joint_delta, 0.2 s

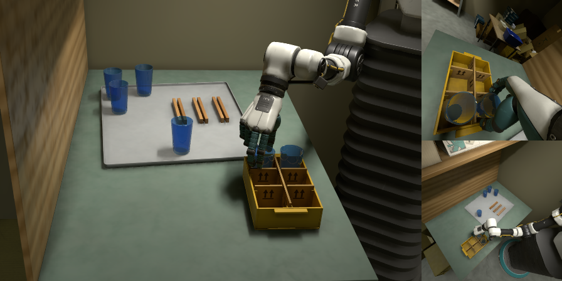R joints 23 -2 90 0 -76 -4, 563 -213 83, 0 0 -100, 100 6 0, 64, tips 15 7 124, 24 86 125, 7 86 125, -10 42 63, -22 40 57. Torso joints 454. Base. Camera 1608 221 756, -76 -42 -50, -50 86 4

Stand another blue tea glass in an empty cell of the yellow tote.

R500501500501500500501t500500500i500500500m500500500r500498502l500500502 B500500500
